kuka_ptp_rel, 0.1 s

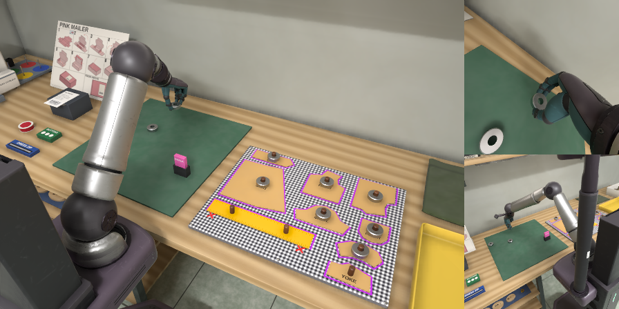R joints -4 44 30 75 -57 41 60, 683 213 84, 1 0 -100, 100 -5 1, 33, tips 15 21 124, 24 69 125, 6 70 126, -10 43 56, -22 42 51. Torso joints 563. Base. Camera -257 -520 746, 70 36 -61, 45 -89 -1

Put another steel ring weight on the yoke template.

PTP_REL {A1 1.96, A2 -2.64, A3 -0.65, A4 4.17, A5 -0.38, A6 -1.00, A7 2.71}
GRIP(18.9)
